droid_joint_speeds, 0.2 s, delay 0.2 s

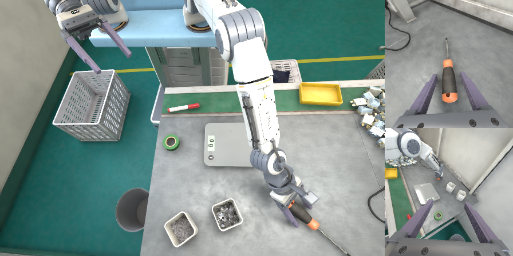R joints -9 -11 143 95 35 45, 623 13 350, 54 67 -51, 83 -51 22, 80. L joints 24 72 62 -70 21 -88, 886 540 18, 40 54 -74, 80 -60 0, 58. Torso joints 671. Camera 946 307 669, -42 -18 -89, -15 98 -13

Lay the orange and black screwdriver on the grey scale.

[0.00, 0.00, 0.00, 0.00, 0.00, 0.00, 0.00, 0.00, 0.00, -0.01, 0.00, 0.00, 0.00, 0.78, 0.000]
